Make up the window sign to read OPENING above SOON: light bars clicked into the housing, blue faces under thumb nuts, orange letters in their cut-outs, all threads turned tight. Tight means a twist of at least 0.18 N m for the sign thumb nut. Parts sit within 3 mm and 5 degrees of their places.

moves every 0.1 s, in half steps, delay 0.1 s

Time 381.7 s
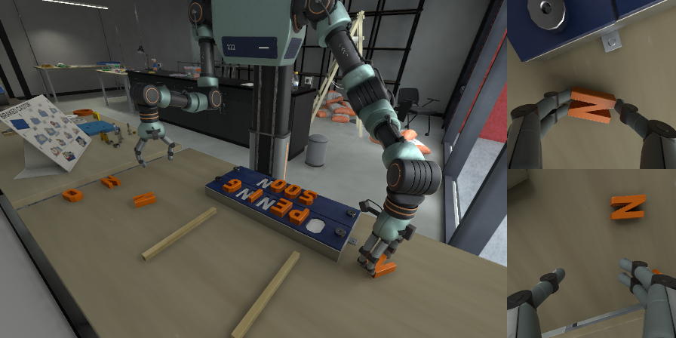C527 R415591444500600500416500446077t500453645i512547646m488547647e454548511 L581609348498600499587502549060t500540645i512465647m488461646e590527425

L481420518498490499500
L457414536500480500500
L433436556500478500500
L416466569500476500500
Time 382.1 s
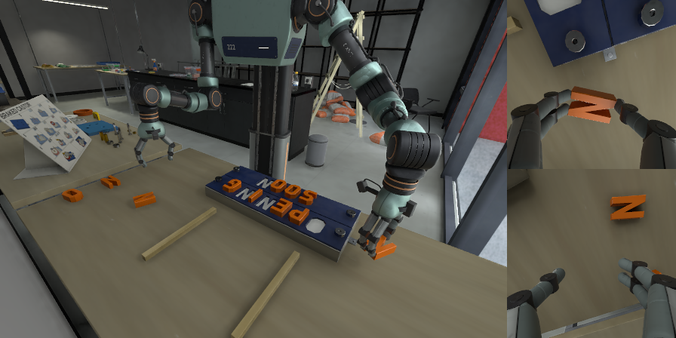C527 R415591444500600501416500446077t500453645i512547646m488547647e454548511 L577595351499600499584501555060t500540645i512465647m488461646e597525429

L404488575502476501500
L401496576502476501500
L404498575502476501500
L407498575500476500500
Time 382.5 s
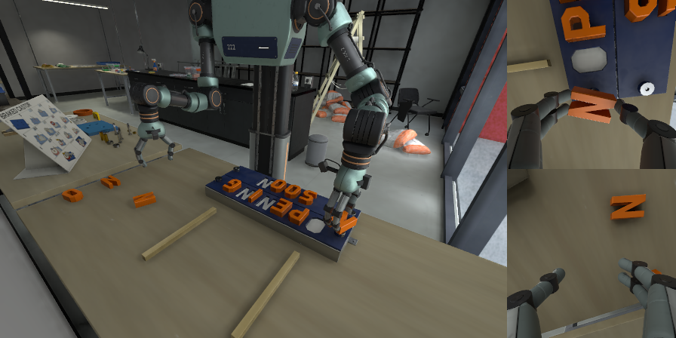C527 R415591444500600501416500446077t500453645i512547646m488547647e454548511 L557591367499600499573501569060t500540645i512465647m488461646e595532438

L407498575500476500500
L404498575500476500500
L404498575502476501500
L403498577502476501500
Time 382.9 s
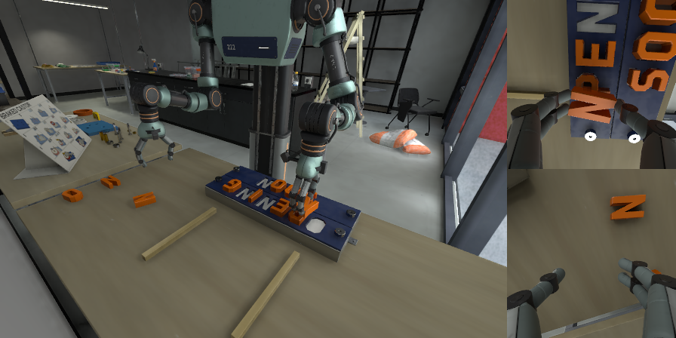C527 R415591444500600500416500446077t500453645i512547646m488547647e454548511 L537591382500600498559502581060t500540645i512465647m488461646e580543450

L408498573500478500500
L418498565500482500500
L442506548500490500500
L473514523
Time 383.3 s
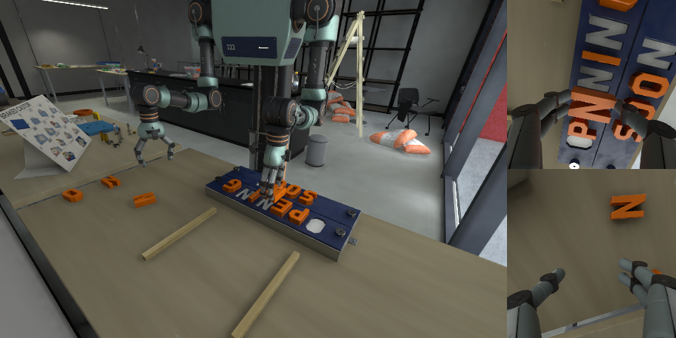C527 R415591444500600500416500446077t500453645i512547646m488547647e454548511 L517591398499600499545501589060t500540645i512465647m488461646e556549467

L492512509
hold
L502498501
hold
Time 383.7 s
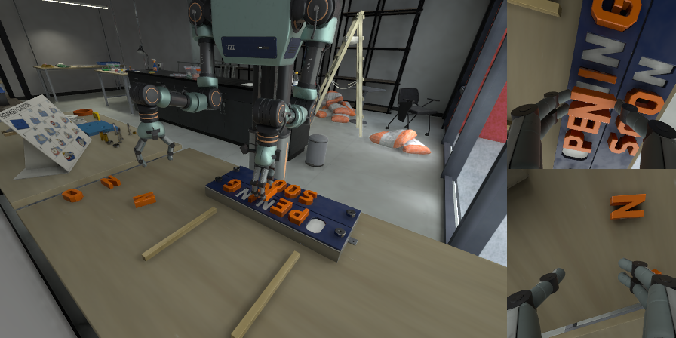C527 R415591444500600500416500446077t500453645i512547646m488547647e454548511 L514593401500600499544501590060t500540645i512465647m488461646e551549471

L499500502t500475495i500520496m500520497
L500520500500502500500t500470492i500524494m500524495
L501540498500504500500t500469492
L502538501i500524494m500524495
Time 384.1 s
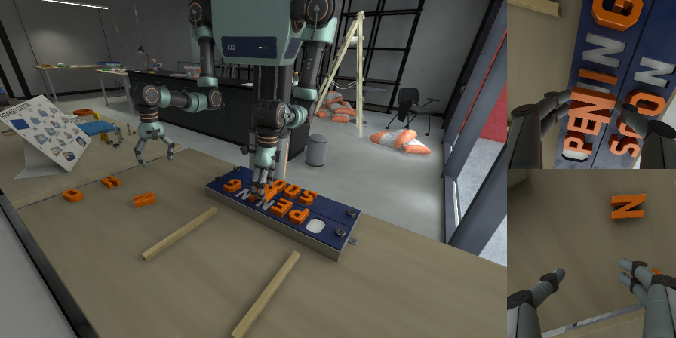C527 R415591444500600500416500446077t500453645i512547646m488547647e454548511 L513595401500600499545501590060t500540645i512465647m488461646e551549470

L503522502
L502516504
L501516506
hold
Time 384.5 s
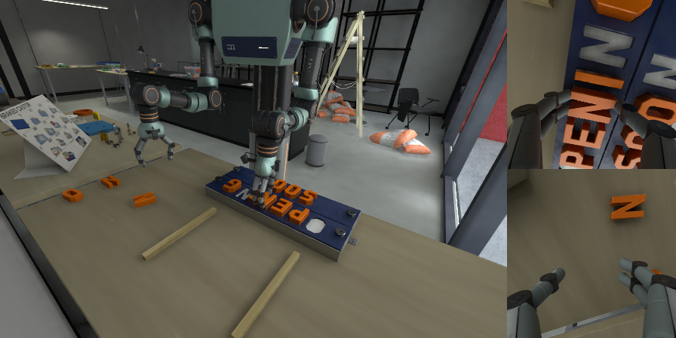C527 R415591444500600500416500446077t500453645i512547646m488547647e454548511 L514602401500600499546501589060t500540645i512465647m488461646e552549471

hold
hold
R475498498500514500500t500497500i500503500m500503500 L501504503t500476495i500519496m500518497
R446498498500530500500 L501502503t500492499i500506499m500506499
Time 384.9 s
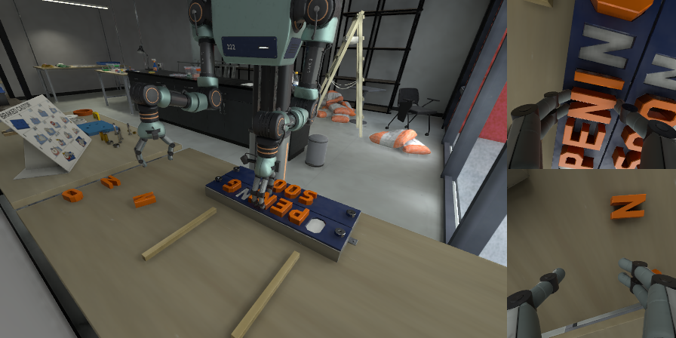C527 R415591444500600500416500446077t500453645i512547646m488547647e454548511 L514602401500600498546502589060t500540645i512465646m488461646e552549471

R413498497499548502500m500502500 L499500502501498498500t500501500i500499500m500499500
R390500496499562502500i500501500 Lt500502500i500498500m500498500
R381500495498566499500 L501496503t500503500i500497500m500497500
R382502496497566501500 L501490503t500503500i500496500m500496500
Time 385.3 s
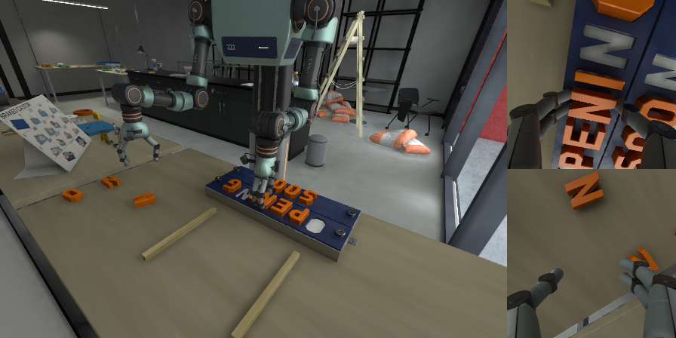C527 R398592443499600501403499477082t500450645i512549646m488549647e437546511 L513602400500600499545501589064t500542645i512463646m488460646e551549471

R390516499499566502500 L502482501t500508500i500489500m500492500
R405532499499560502500 L503474502502500501500t500506500m500495500
R436536498499546502500 L503464502t500503500i500493500
R469530499501528503500 L502458501m500499500
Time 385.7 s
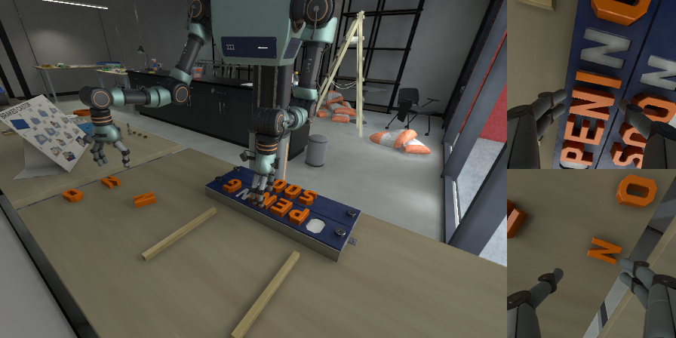C527 R371597442500600501404500529082t500450645i512549647m488549647e417538507 L513598401500600500545500589079t500549645i512454647m488453646e551549470

R490516501501514503500 L502464501
L502478501
R502498501 L502488501
hold
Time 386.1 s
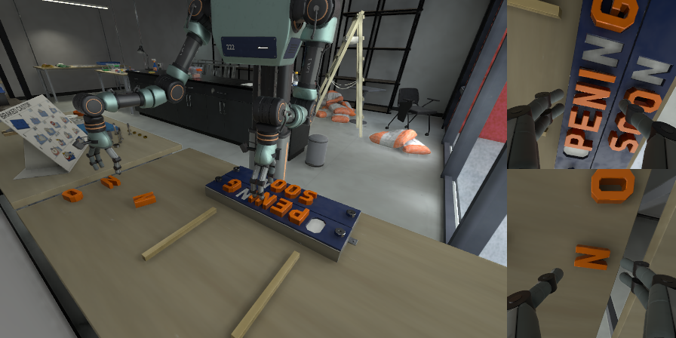C527 R369600442499600501408499538082t500450645i512549647m488549647e416537506 L513592401500600500545500589079t500549645i512452647m488453646e551549470

hold
hold
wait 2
L506500502
hold
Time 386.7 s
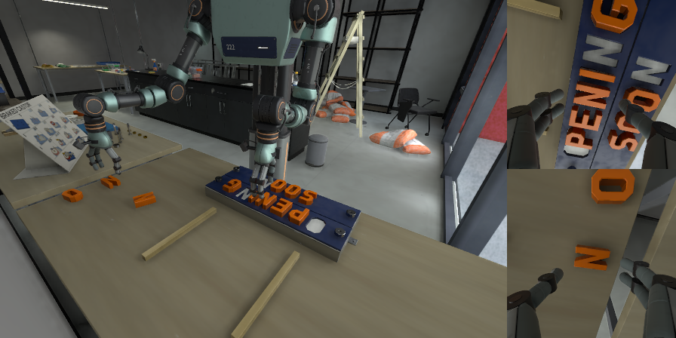C527 R369600442499600501408498538082t500450645i512549647m488549647e416537506 L513591401500600500545500589079t500549645i512452647m488453646e550549470

L504500501
hold
hold
R503506502
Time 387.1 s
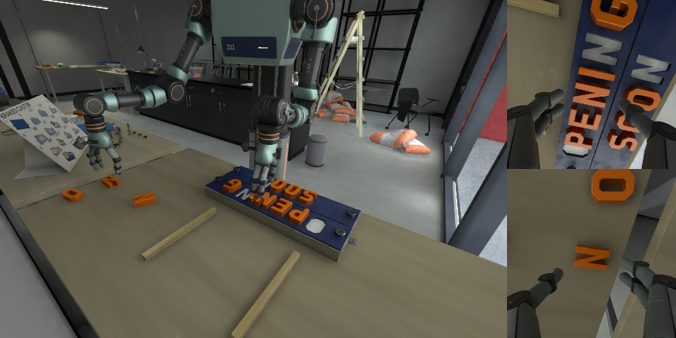C527 R369600442499600501407499538082t500450645i512549647m488549647e416537506 L514591401500600500545500589079t500549645i512452647m488453646e551549469

R503514502
R502524504
R501530503
R502534501
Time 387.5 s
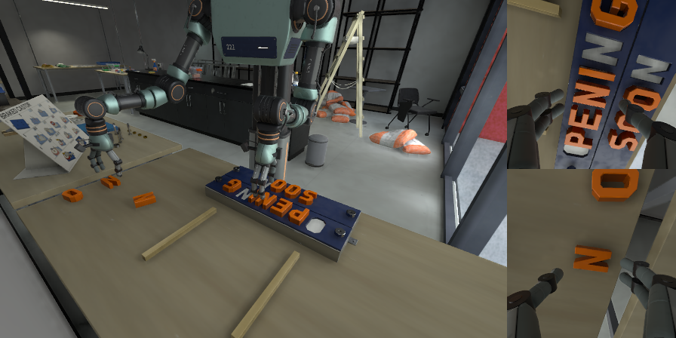C527 R369604442499600501407499538082t500450645i512549647m488549647e417537505 L514591401500600500545500589079t500549645i512452647m488453646e551549469

R502532501497500501500
R503522502
R502512504
R503504502
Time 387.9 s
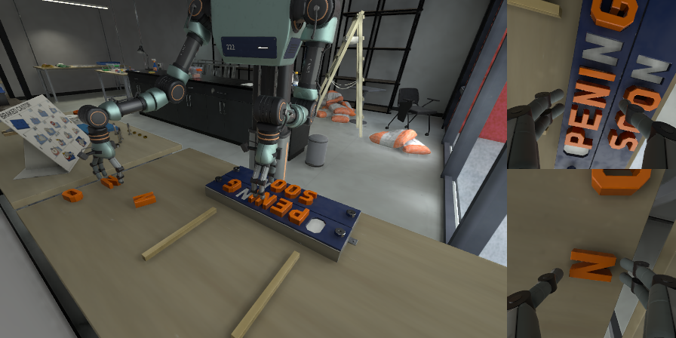C527 R369611442499600500407499538082t500450645i512549647m488549647e417537504 L514591401500600500545500589079t500549645i512452647m488453646e551549469

R502500501
hold
hold
Rt500505500i500496500m500496500
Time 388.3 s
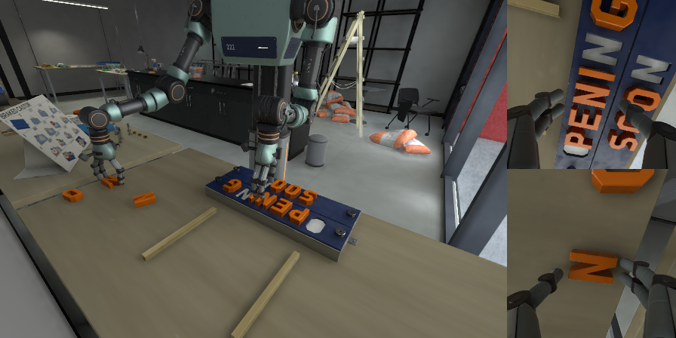C527 R369612442499600500407499538082t500450645i512549647m488549647e417537504 L514591401500600500545500589079t500549645i512452647m488453646e551549469

Ri500495500m500495500
Ri500495500m500495500
Rt500502500i500495500m500495500
Ri500495500m500495500
Rt500502500i500495500m500495500
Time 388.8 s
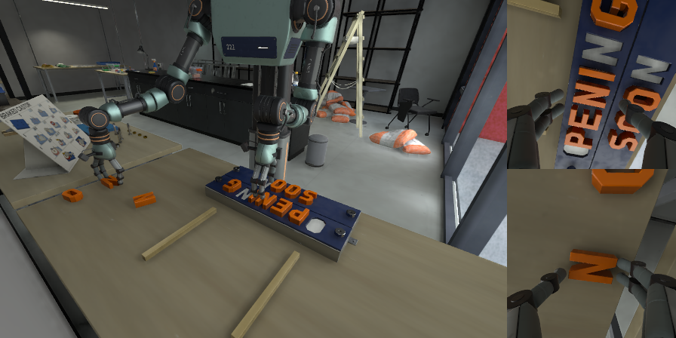C527 R369611442499600500407499538072t500455645i512544646m488544647e417537504 L514591401500600500545500589079t500549645i512452647m488453646e551549469

Rt500505500i500495500m500495500
Ri500495500m500495500
Rt500500501i500499500m500495500
Rt500499500m500495500
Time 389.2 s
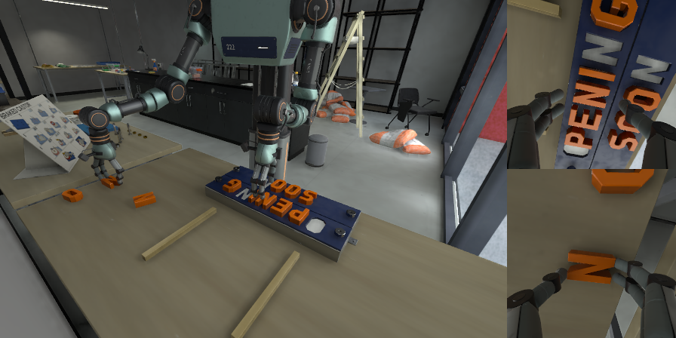C527 R369612442499600500407499538065t500457645i512540647m488538647e417537504 L514591401500600500545500589079t500549645i512452647m488453646e551549469

Rm500495500
Rm500499500
Rt500508499i500494499m500496499
Rt500517498i500489498m500490498
Rt500522497i500484498m500485497
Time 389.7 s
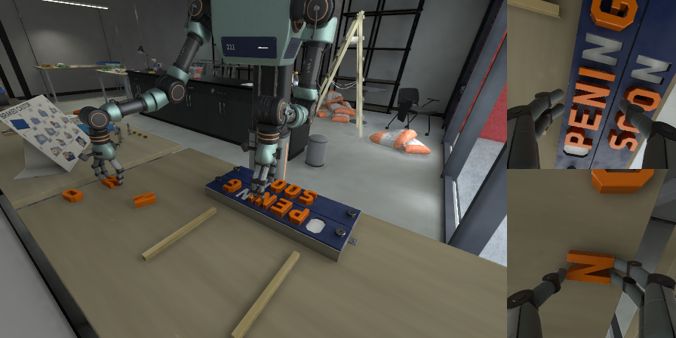C527 R369612442499600500407499538062t500457645i512539646m488534646e417537504 L514591401500600500545500589079t500549645i512452647m488453646e551549469

hold
Rt500522497i500483498m500483497
Rt500521496
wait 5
R502498501502500501500
hold
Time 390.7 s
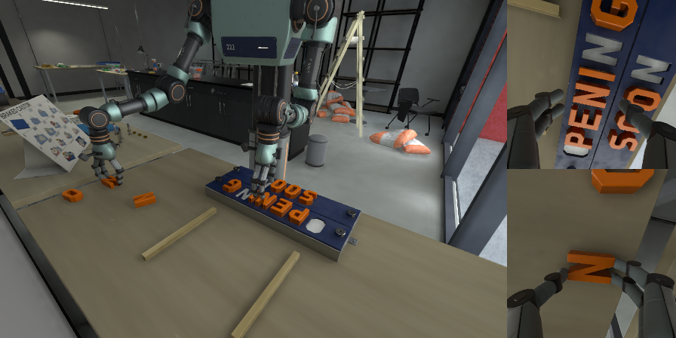C527 R369612442499600500407499538060t500459645i512538646m488534647e417537504 L514591401500600500545500589079t500549645i512452647m488453646e551549469

hold
hold
R501492503
R501484503
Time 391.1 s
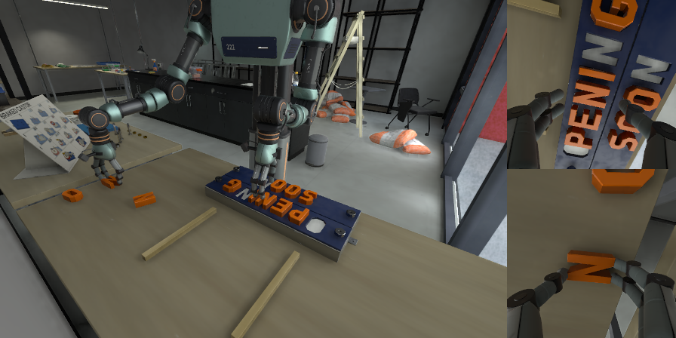C527 R369611442498600501407498538060t500459645i512538646m488534647e417537504 L514591401500600500545500589079t500549645i512452647m488453646e551549469

R502468501
R503452502
R503430502
R502418501
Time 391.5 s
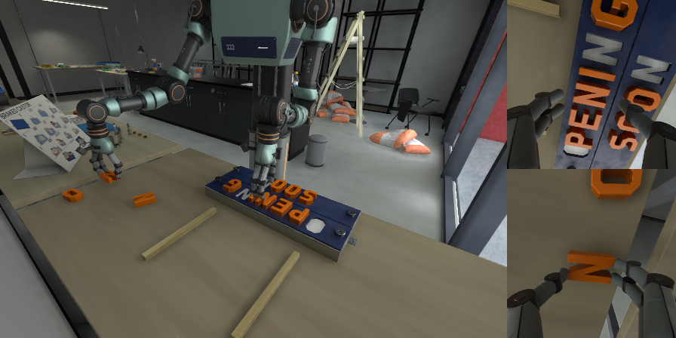C527 R369602442498600501407498538060t500459645i512538647m488534647e417538506 L514591401500600500545500589079t500549645i512452647m488453646e551549469

R502432501
R502458501
R502478501
hold
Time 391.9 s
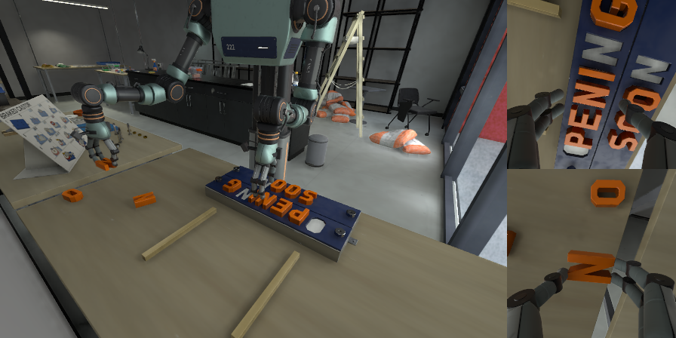C527 R369592442498600501407498538060t500459645i512538647m488534647e416537507 L514591401500600500545500589079t500549645i512452647m488453646e551549469

R502496501
hold
hold
B501506504
B502516510
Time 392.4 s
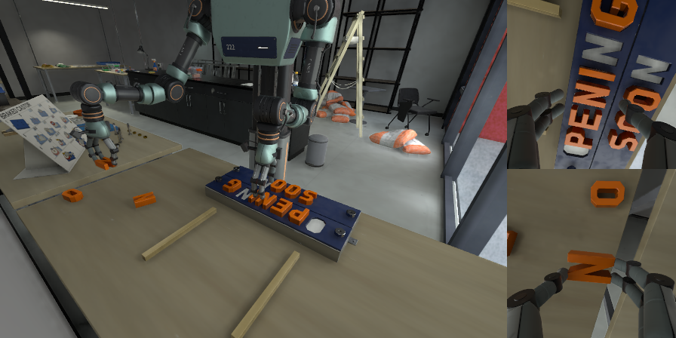C527 R369591442498600501407498538060t500459645i512538647m488534647e415537507 L514591401500600500545500589079t500549645i512452647m488453646e551549469

B503528518
B504539525
B504548531
B505556535
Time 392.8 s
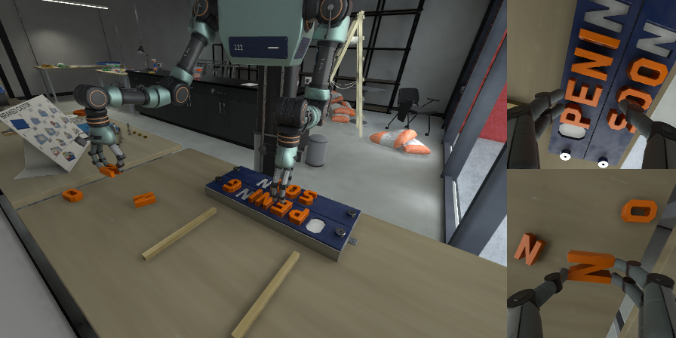C527 R384592426499600500405499532060t500459645i512538647m488534647e425537496 L531591393500600500539500592079t500549645i512452647m488453646e563549465

B505561539
B506565542
B505566543
B505564541
